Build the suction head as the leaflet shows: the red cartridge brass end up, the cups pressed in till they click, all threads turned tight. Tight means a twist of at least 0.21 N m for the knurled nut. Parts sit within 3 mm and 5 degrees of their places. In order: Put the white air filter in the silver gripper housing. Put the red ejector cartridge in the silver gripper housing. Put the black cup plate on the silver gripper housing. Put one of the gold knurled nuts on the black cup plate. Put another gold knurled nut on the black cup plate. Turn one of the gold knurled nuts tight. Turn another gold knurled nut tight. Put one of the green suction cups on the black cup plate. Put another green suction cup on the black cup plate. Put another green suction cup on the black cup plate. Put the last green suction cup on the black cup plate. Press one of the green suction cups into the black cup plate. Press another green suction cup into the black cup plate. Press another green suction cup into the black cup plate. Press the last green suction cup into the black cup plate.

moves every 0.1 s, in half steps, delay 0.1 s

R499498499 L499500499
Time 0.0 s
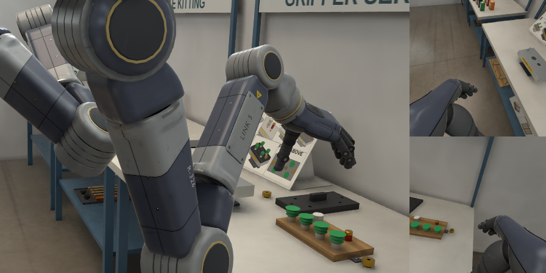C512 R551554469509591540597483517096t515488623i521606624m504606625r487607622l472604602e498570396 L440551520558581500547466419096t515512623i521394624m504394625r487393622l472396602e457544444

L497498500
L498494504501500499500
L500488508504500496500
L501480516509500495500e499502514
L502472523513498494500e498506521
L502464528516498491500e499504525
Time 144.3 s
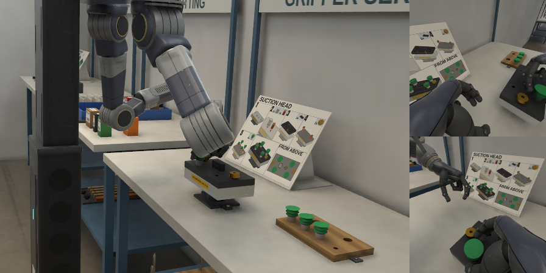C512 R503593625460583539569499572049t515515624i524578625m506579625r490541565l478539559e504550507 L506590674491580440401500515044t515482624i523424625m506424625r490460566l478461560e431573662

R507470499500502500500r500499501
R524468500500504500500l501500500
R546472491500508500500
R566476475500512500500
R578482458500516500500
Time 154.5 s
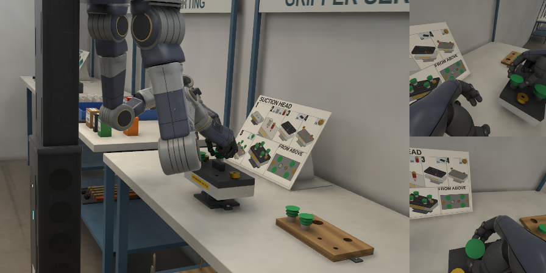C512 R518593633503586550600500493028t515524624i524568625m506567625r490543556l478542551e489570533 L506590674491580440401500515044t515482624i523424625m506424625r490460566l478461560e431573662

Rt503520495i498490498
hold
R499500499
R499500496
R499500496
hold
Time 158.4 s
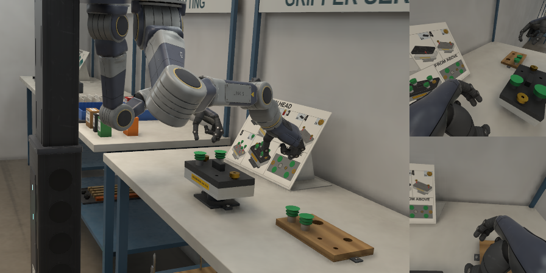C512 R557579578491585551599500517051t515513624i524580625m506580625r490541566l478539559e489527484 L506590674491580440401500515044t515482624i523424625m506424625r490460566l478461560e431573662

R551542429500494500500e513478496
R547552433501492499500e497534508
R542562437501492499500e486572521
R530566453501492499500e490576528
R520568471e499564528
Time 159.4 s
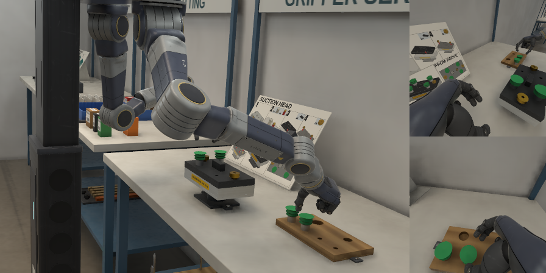C512 R575606554485585551596500528051t515513624i524580625m506580625r490541566l478539559e490538490 L507590674491580440401500515044t515482624i523424625m506424625r490460566l478461560e431573662

R497498500
R496498501
R495506510
R495516518
R494526517
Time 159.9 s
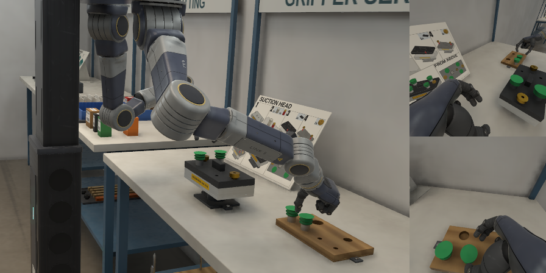C512 R575606554485585551596500528051t515513624i524580625m506580625r490541566l478539559e490538490 L506590674491580441401500515044t515482624i523424625m506424625r490460566l478461560e431573662

R495532510t500504500i500497500m500497500
R496528504t500505500i500495500m500495500
R496518501t500505500i500495500
R497508500t500504500i500495500m500495500
Rt500504500i500495500m500496500
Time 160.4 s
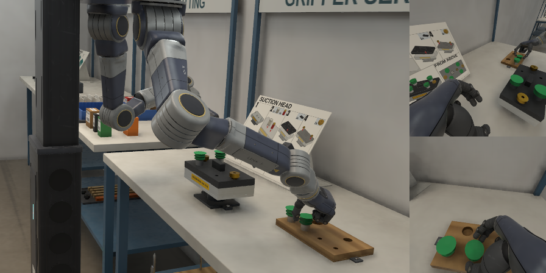C512 R574614557485585551596500528043t515518624i524575625m506576625r490541566l478539559e490543494 L507590674491580441401500515044t515482624i523424625m506424625r490460566l478461560e431573662

Rt500504500i500495500m500496500
Rt500504500i500495500m500496500
Rt500504500i500495500m500496500
R499500501t500499500i500501500m500496500
Ri500501500m500496500
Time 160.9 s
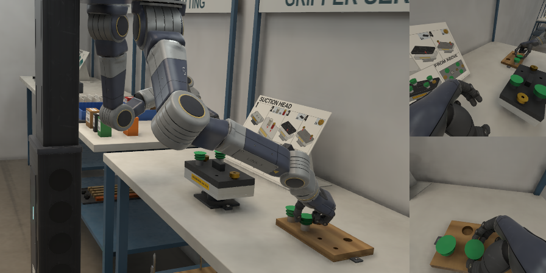C512 R574614557485585551596500528033t515522625i524569626m506569625r490541566l478539559e490543494 L506590674491580440401500515044t515482624i523424625m506424625r490460566l478461560e431573662

Rm500495500
Rt500505499i500497499m500499499
Rt500511498i499494499m500498499r500500498l501500498
Rt500512498r500500497
Rt501512498i499495499m500496498l501500497
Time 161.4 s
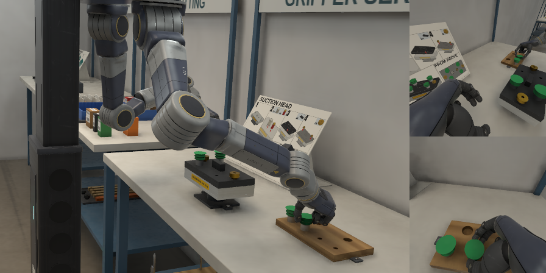C512 R574614557485585551596500528030t515522624i524569625m506567625r490541565l479539558e490544494 L506590674491580440401500515044t515482624i523424625m506424625r490460566l478461560e431573662

Rt501513498i499493499m500494498r500500497
Rt501513497i499492498r500500497l501500498
Rl500500498
Rr500500497l500500498
Ri499493498m499494498l500500498
hold
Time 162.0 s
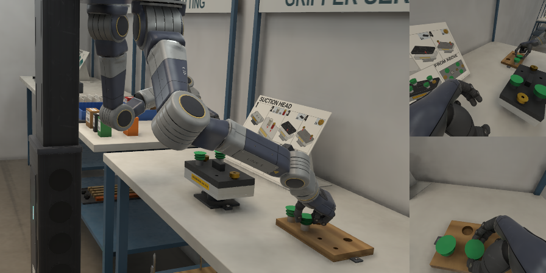C512 R574614557485585551596500528029t515523624i524568625m507567625r490540560l479539554e490544494 L507590674491580440401500515044t515482624i523424625m506424625r490460566l478461560e431573662

R497492500r500501498l500501498e506490495
R497480500
R494464503500498500500
R490448507500492500500r499501499l500501499
R478436517500486500500
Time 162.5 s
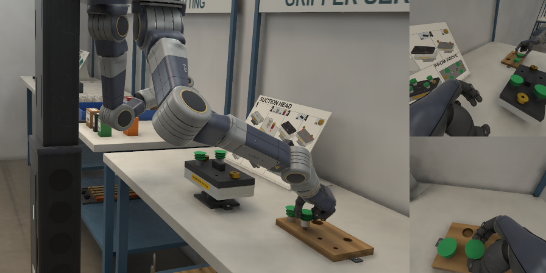C512 R574610557485585551596500528029t515523624i523568625m506567625r490541557l479540552e491540492 L507590674491580440401500515044t515482624i523424625m506424625r490460566l478461560e431573662

R460430531500480500500t501514497r500501499l500501499e502456476
R441434543500474500500r500501499e500458479
R431442552500468500500t501516496i499492498m500493498e499468484
R424450556500466500500t502518496i499491498e501476489
R421458559500464500500t502519495i499490498m500492497e507480493
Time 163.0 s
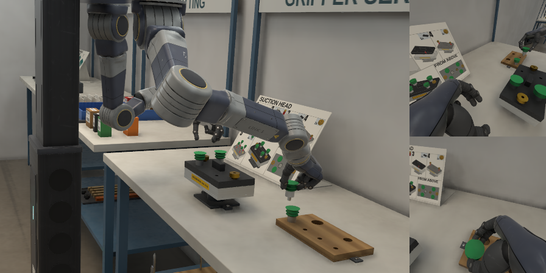C512 R561593566475585546588500548029t515523624i523568625m506566625r490542556l478542551e490530486 L506590674491580440401500515044t515482624i523424625m506424625r490460566l478461560e431573662

R422464560501462499500e513484496
R421470562501462499500e523486501
R418476561500464500500
R415480564500464500500
R416486563500466500500t501516496i499491497m500493497
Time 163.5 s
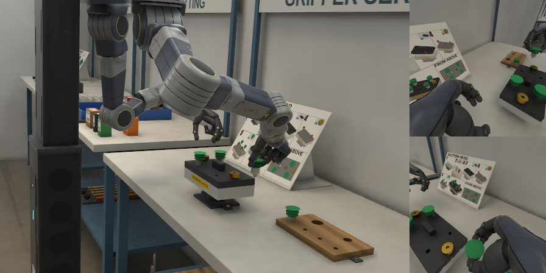C512 R539584582462586534566499575029t515523624i524568625m506566625r490543556l478542551e495525485 L506590674491580440401500515044t515482624i523424625m506424625r490460566l478461560e431573662

R418496561500470500500t501514497i499492498m500494498e544500519
R425506555500474500500t501513497i499493498m500495498e544504522
R441518543500480500500e536514524
R461526528500488500500e523518519
R480528513500494500500e509518513
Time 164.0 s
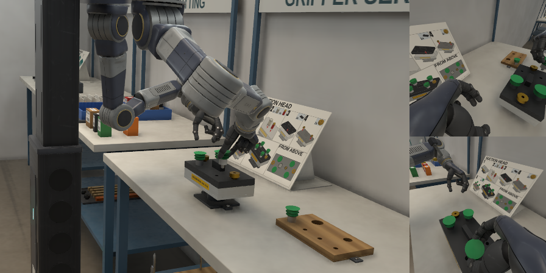C512 R518585598454586522543500590029t515523624i524568625m506567625r490543556l478542551e506526491 L506590674491580440401500515044t515482624i523424625m506424625r490460566l478461560e431573662

R493520504e501512507
R497508500
R497502500
hold
hold
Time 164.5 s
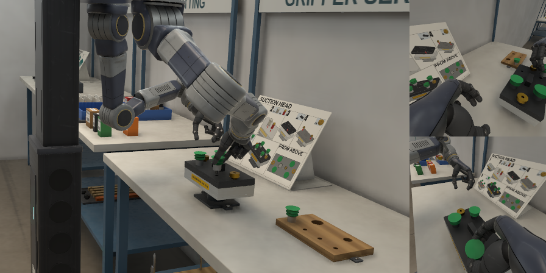C512 R516589599453586521541500591029t515523624i524568625m506567625r490543556l478542551e507529492 L506590674491580440401500515044t515482624i523424625m506424625r490460566l478461560e431573662

hold
R499500499499498499500
R499502499
R500504500
R499506501
R497506500
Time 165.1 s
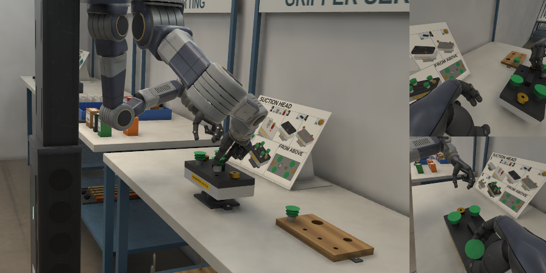C512 R516590599453586520540500592029t515523624i524568625m506567625r490543556l478542551e507529493 L506590674491580440401500515044t515482624i523424625m506424625r490460566l478461560e431573662

R499504499
R499504499
R497506500
R497506500
R497506500
